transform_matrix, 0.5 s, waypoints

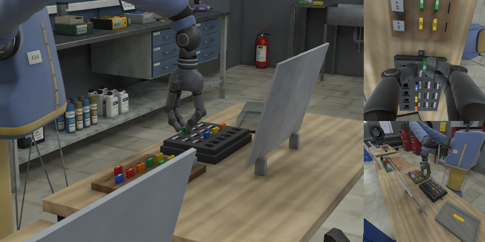R 698 -144 110, -3 0 -100, -97 26 3, 5, tips 0 -14 177, 15 14 178, -15 13 178. Base. Camera 1142 -1852 624, -25 93 -27, 97 26 1
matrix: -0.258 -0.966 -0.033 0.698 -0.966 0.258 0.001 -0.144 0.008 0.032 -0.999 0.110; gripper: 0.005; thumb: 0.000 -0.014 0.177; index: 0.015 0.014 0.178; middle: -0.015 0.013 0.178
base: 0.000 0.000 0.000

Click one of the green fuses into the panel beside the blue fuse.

matrix: -0.258 -0.966 -0.024 0.730 -0.966 0.258 0.007 -0.103 -0.001 0.025 -1.000 0.094; gripper: 0.000; thumb: 0.000 -0.008 0.175; index: 0.015 0.010 0.177; middle: -0.015 0.009 0.177
